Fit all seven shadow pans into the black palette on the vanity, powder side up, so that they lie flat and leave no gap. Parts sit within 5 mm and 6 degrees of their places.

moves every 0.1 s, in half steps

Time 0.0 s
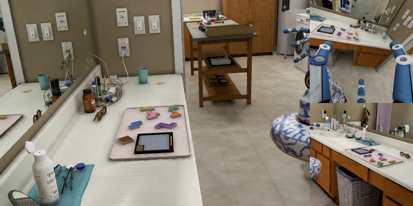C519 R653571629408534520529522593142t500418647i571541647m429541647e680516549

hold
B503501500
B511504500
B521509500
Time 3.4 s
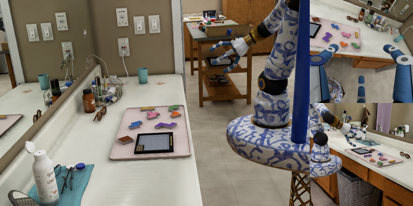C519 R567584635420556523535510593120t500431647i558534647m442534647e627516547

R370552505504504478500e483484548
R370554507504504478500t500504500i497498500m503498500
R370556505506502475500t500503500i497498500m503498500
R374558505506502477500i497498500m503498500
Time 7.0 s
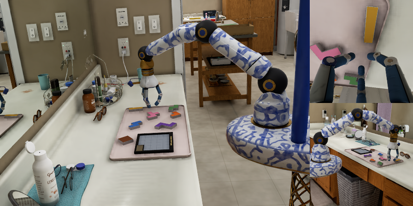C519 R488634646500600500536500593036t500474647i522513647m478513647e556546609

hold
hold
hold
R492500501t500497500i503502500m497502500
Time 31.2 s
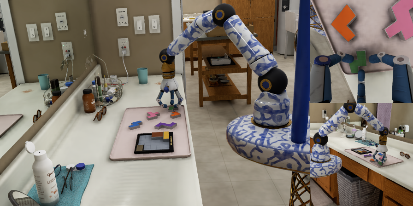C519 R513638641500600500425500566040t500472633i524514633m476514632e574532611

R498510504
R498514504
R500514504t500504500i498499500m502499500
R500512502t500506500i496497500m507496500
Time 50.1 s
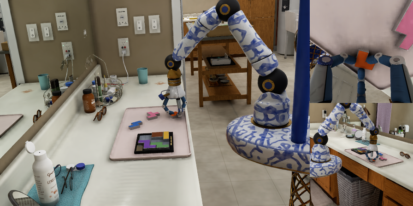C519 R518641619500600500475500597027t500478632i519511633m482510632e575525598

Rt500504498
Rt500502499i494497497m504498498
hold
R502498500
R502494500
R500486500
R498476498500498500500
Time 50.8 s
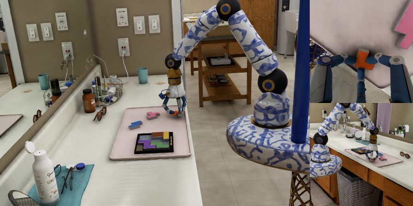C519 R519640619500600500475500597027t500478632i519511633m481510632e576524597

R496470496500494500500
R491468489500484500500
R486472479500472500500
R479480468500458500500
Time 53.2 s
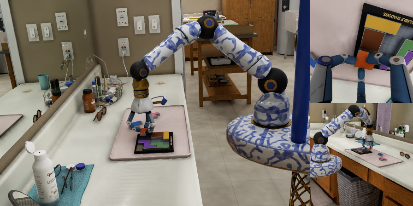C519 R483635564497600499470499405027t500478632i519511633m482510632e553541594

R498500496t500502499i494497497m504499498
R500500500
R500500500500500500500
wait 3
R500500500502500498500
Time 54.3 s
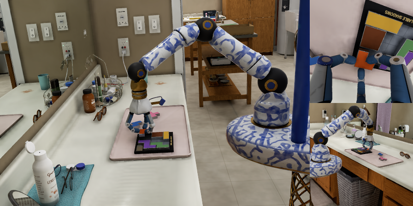C519 R482635563499600500472499404027t500478632i519511633m481510632e552543594

R500506498
R500510500
R500510502
R500510500
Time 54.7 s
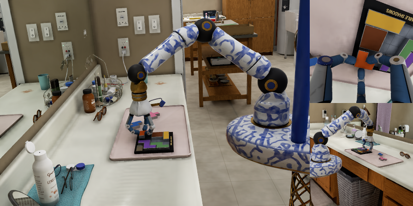C519 R482637563499600500472499404027t500478632i519511633m481510632e551543593

R500510500
R500508500
R500504502
R500502502t500501499i497498498m502500499
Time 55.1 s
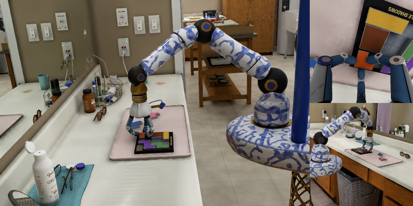C519 R482639563499600500472499404027t500478632i519511633m481510632e551544593

Rt500499500i499500500m501500500
R500500500i501501500m499501500
Rt500498500i502501500m498501500
Rt500497500i503502500m497502500
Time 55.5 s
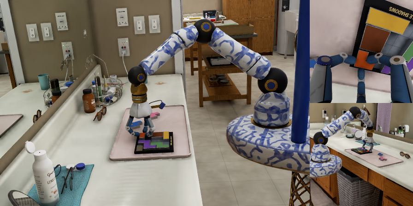C519 R482639563499600500472499404029t500477632i519511633m481511632e551544594

Rt500498500
hold
Rt500500501
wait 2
R500494500t500497500i503502500m497502501
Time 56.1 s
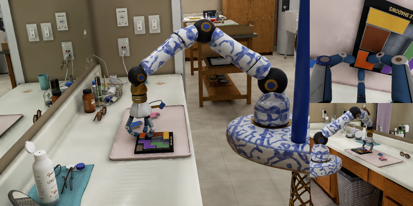C519 R482639563499600500472499404034t500475633i522513633m478512632e550544594

R500488500
R503480508501502506500
R504474518500508516500m499501500
R510474537499516528500
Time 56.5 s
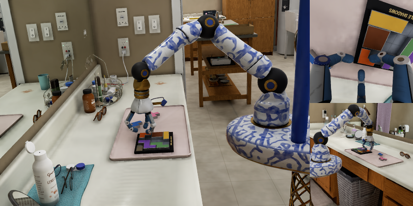C519 R482635566490600500468497405041t500472633i525514633m476514633e554540594

R514480559498524536500
R520486580496532537500
R524490596495540531500
R523498606494544519500
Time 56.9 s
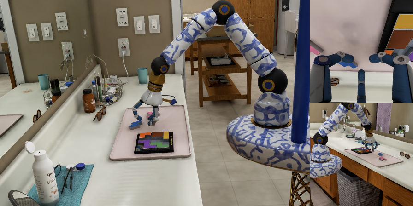C519 R485632584467594503447484417041t500472633i525514633m476514633e570528597

R522506612494546505500
R517512611493546487500
R517516603489544473500
R513518587486538465500
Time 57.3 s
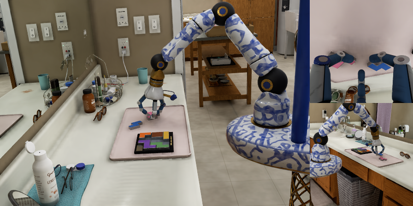C519 R489635608480598505421487440041t500472633i525514633m476514633e572529604

R509518569488530463500
R505514544491518471500e463550536
R502510524494510481500
R503504512497504490500
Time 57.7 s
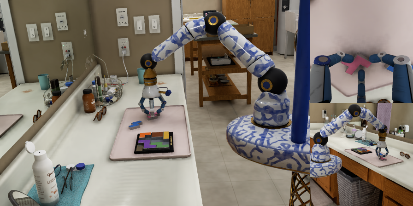C519 R491638616499600500413499451041t500472633i525514633m476514633e565539612

R500502502500502496500
hold
hold
hold
R500504500
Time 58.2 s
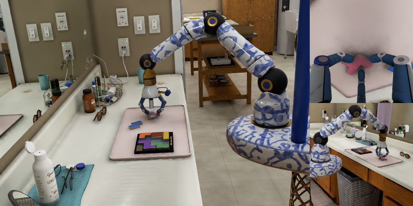C519 R491638616500600500413500451041t500472633i525514633m476514633e564540612

R498508500
R496510500
R498510500t500503500i497498500m503498500
R500508500500502500500t500506500i495497500m505497500
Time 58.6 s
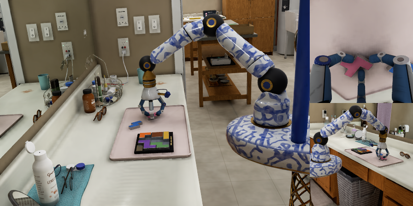C519 R490640617500600500413500451038t500474633i523514633m477513633e563541612

R500506500
Ri495497499m505497500
Rt500497500i495497499m505497500
Rt500499499i498499498m502498498
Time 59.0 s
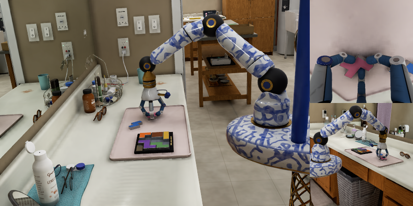C519 R490641617500600500412500452029t500475632i518510633m481511634e562541612

Rt500502498i497498497m504497496
Rt500504498i496498497m505497496
Rt500505498i494497497m507497496
Ri493497497m507496496
Rt500505499m508496496
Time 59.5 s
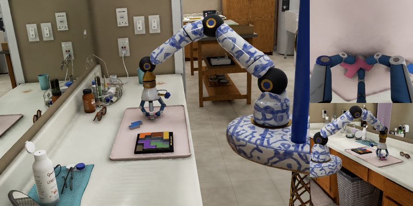C519 R490641617500600500412500452028t500477632i518510632m481511632e562542612

hold
hold
R500494500t500504498i493497496
R500486498
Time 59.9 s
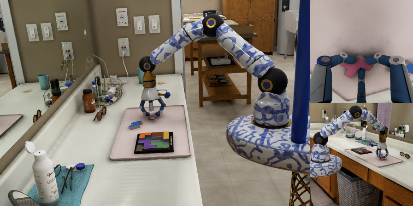C519 R490640617500600500412500452027t500477632i518509632m481511633e563541612

R500476496500498500500
R499470490500494500500
R501468474500486500500
R501470456500478500500
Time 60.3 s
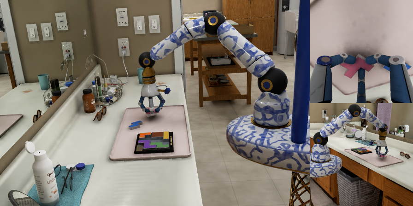C519 R490634614500600500415500447027t500477632i518509632m481511633e564539610

R501480436500468500500
R502488417500460500500i492499496
R504494399500454500500
R503498389500448500500
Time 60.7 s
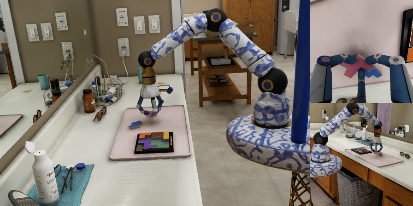C519 R491632596500600501433500426027t500477632i518509632m481511633e564535604

R502502385500444500500
R502504385500444498500
R502504387500446498500
R503506391500448500500
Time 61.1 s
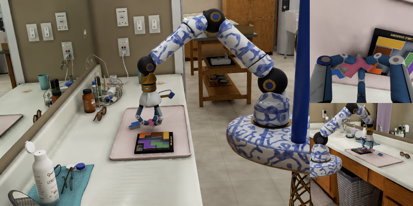C519 R492632571500600502469501405027t500477632i518510632m481511633e560535597

R502508405500454500500
R502508419498462500500e476516480
R502508439498472498500e481516488
R502504460500480500500
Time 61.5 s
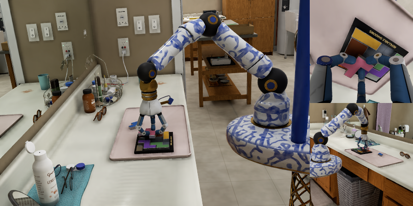C519 R492634553500600502498502400027t500477632i518510632m481511633e555538591

R502502476500488500500i492500496
hold
R500500500
hold
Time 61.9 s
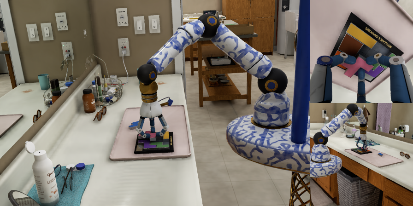C519 R493634550500600502504502400027t500478632i517510632m481511633e554539590

hold
hold
hold
R500500500500498502500
R500502502502494502500
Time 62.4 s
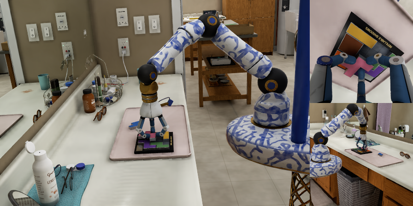C519 R493635550499600502505502400027t500478632i517510632m481511633e555539590

R502502502502492502500
R502504502502492502500
R500504502
R498506500
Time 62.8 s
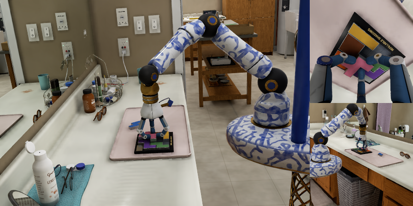C519 R493636551498600503509503400027t500478632i517510632m481511633e555538590

R500508500
R500510500
R500508500t500503499m510496494
R500504500
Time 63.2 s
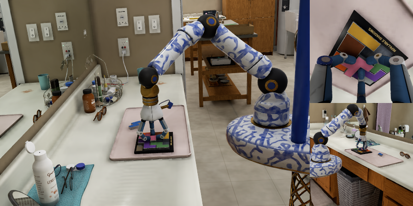C519 R493638551498600503509503400027t500478632i517510632m481511633e554539590

R502502500
hold
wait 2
Rt500501499i496500498m505498497
Rt500500499i499500500m501500500
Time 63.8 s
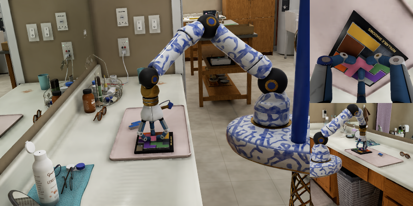C519 R493638551498600503509503400027t500478632i517510632m481511633e554539590

Rt500499500i501500500m499500500
Rt500498500i502501500m498501500
Rt500497501i503502500m497502500
Ri504502500
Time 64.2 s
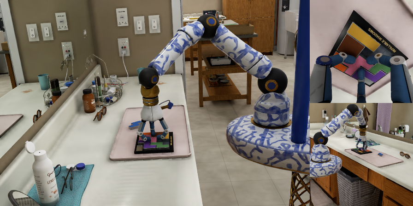C519 R493638551498600503509503400031t500476632i519511632m479512634e554539590

Rm499501499
hold
hold
Ri500500501
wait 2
R500496500t500497500i503502500m497501500
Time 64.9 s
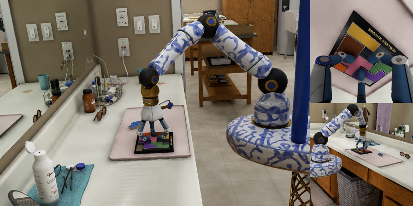C519 R493638551498600503509503400035t500474633i522513633m478513633e554539590

R500490500500500502500
R497484506499500508500t500498500m498501500
R494482517497500514500
R488482535496500524500
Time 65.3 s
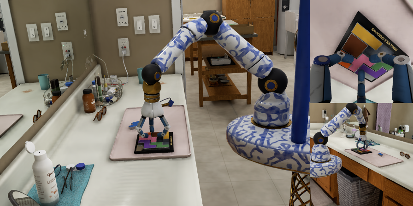C519 R491635553490599502509503400041t500472633i525514633m476514633e557536591

R481482554495500533500
R473486573498502534500
R465492588499502530500
R458500599502502520500
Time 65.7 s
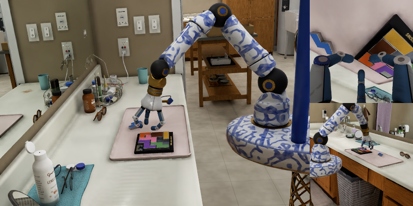C519 R484632570468595501507503400041t500472633i525514633m476514633e567530596

R454506603505504506500
R454512599503504488500
R455516593501504474500
R462518580499502466500
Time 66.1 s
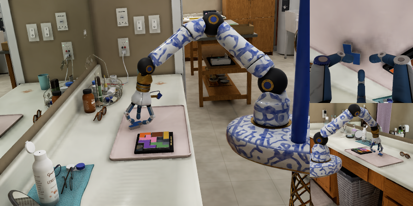C519 R474635591479598503505504400041t500472633i525514633m476514633e561539606

R470518561496502462500
R480516540495502468500
R488510521498500478500
R495504511499500490500
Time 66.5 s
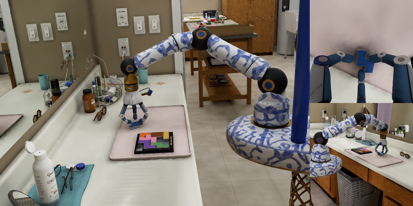C519 R471638599500600500505500400041t500472633i525514633m476514633e550554609

hold
hold
hold
hold
R500502500
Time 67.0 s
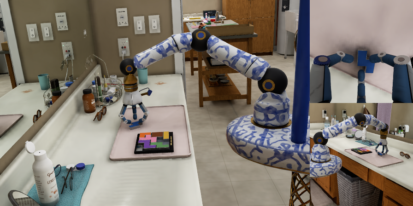C519 R471638599500600500505500400041t500472633i525514633m476514633e549555608

R502506500
R502510498
R500510500500502500500t500504500i497498500m503499500
R500508500t500506500i496497500m504498500
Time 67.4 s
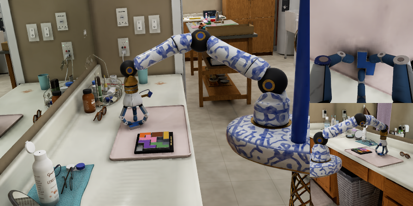C519 R471640599500600500504500400037t500474633i523514633m477514633e549556609

R500504500i496497500m504497500
Rt500504500i495497500m504497500
Ri495498500m504497500
Rt500503500i496498500m504498500
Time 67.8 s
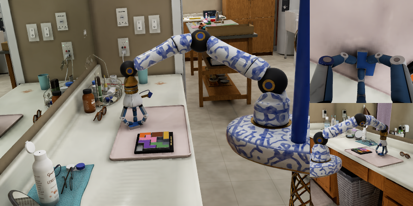C519 R471640599500600500504500400028t500479633i520511633m480511633e549556609

R500500500t500499500i498499499m502500499
Rt500500498i496498497m504498497
Rt500502497i493497495m507497495
Rt500504498i491496495m508496496
hold
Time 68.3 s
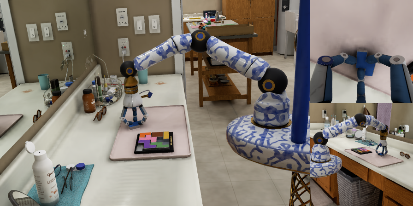C519 R471640599500600500504500400027t500479632i519510633m481510632e549556609

Rm508497496
R500494500
R500486500t500503499i492497496m506498497
R502476496500498500500t500503498
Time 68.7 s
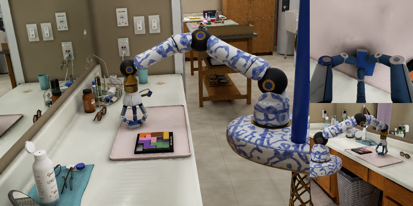C519 R471638599500600500504500400027t500479632i520510633m481510632e549555608

R505470489500494500500
R513468474500484500500e512480501
R524470457500474500500
R534478438500464500500
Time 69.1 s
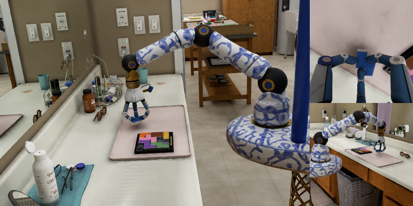C519 R475632592500600500519500402027t500479632i520510633m481510632e552551608

R544488417500452500500
R550496402500444498500
R556502396500438498500i492496495m507498496
R557506392498436498500i491496495m508498496
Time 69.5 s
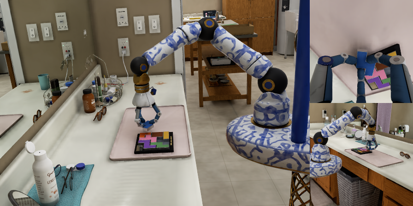C519 R486632570499600501558501419027t500479632i520510633m481510632e555543604

R555506394498438500500
R551506406500446500500e498494482
R542506419500454498500e494500484
R532506442498464498500
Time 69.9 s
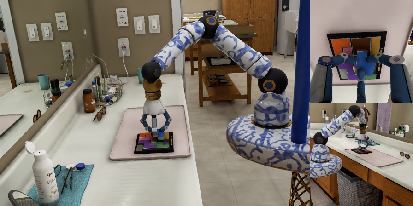C519 R497634551499600501585501447027t500479632i520510633m481510632e555541599

R522504460498476498500
R512502479500488500500
R503502492500496500500
hold
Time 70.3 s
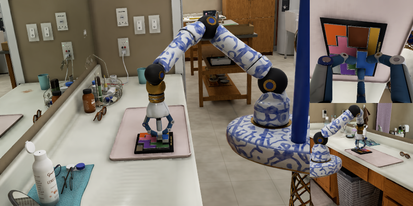C519 R499634547499600501589501455027t500479632i520510633m481510632e555541597

R500500500498500498500
hold
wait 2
R500500500
R502504500502498500500
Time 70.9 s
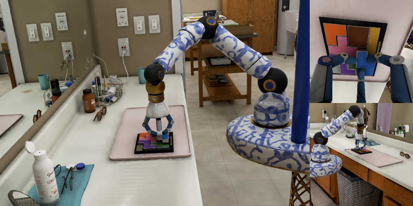C519 R499634547500600501589501455027t500479632i520510633m481510632e554541598

R502508498502496500500
R500510498
R500510500
R500510500
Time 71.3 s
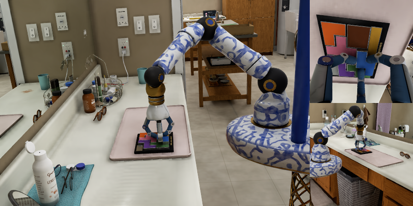C519 R499637547500600501590501456027t500479632i520510633m481510632e554542597

R500510500
R500506500
hold
hold
R500500502
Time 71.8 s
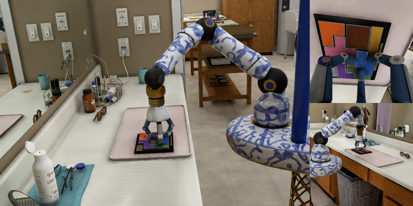C519 R499638546500600501590501456027t500479632i520510633m482510632e553543597

hold
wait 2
Rt500502499i495498497m504499498
Rt500500499i499500500m501500500
Rt500499500i501500500m499501500
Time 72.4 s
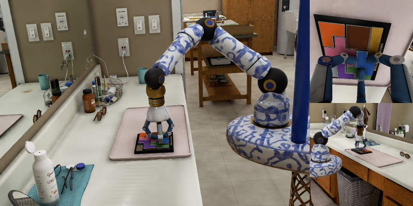C519 R499638547500600501590501456027t500479632i520510633m481510632e553543597

Rt500498500i502501500m498501500
Rt500497500i503502500m497501500
Rt500497501m497502500
hold
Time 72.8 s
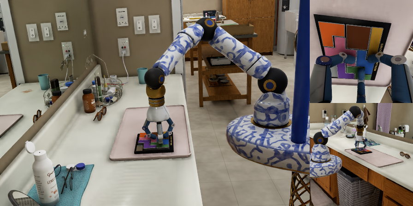C519 R499638547500600501590501456033t500476632i522511633m479511632e553543597

Ri500501499
Rt500499500
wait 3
R500494500
R500488500
